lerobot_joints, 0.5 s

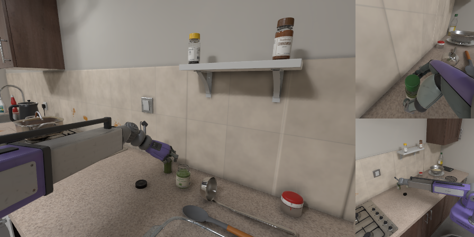R joints -20 85 243 -48 -59 123, 890 178 79, 60 17 -78, 27 -96 0, 62, tips 15 9 122, 23 86 123, 6 87 123, -8 30 77, -18 31 69. Torso joints 703. Camera 287 -304 436, 80 56 -22, 58 -82 1
{"j1.pos": -20.0, "j2.pos": 84.8, "j3.pos": 243.1, "j4.pos": -47.6, "j5.pos": -59.4, "j6.pos": 123.3, "grip.pos": 67, "thumb_x.pos": 14.7, "thumb_y.pos": 9.3, "thumb_z.pos": 121.9, "index_x.pos": 23.4, "index_y.pos": 86.2, "index_z.pos": 123.0, "middle_x.pos": 6.2, "middle_y.pos": 86.6, "middle_z.pos": 122.8, "ring_x.pos": -8.4, "ring_y.pos": 30.4, "ring_z.pos": 77.1, "little_x.pos": -17.9, "little_y.pos": 31.0, "little_z.pos": 68.7, "t1.pos": 703.4}

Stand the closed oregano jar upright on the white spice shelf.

{"j1.pos": -23.8, "j2.pos": 78.9, "j3.pos": 254.3, "j4.pos": -68.2, "j5.pos": -63.6, "j6.pos": 160.8, "grip.pos": 67, "thumb_x.pos": 14.8, "thumb_y.pos": 9.2, "thumb_z.pos": 121.8, "index_x.pos": 23.6, "index_y.pos": 85.8, "index_z.pos": 123.1, "middle_x.pos": 6.3, "middle_y.pos": 86.5, "middle_z.pos": 122.8, "ring_x.pos": -8.4, "ring_y.pos": 30.4, "ring_z.pos": 77.1, "little_x.pos": -18.0, "little_y.pos": 32.2, "little_z.pos": 70.9, "t1.pos": 703.5}
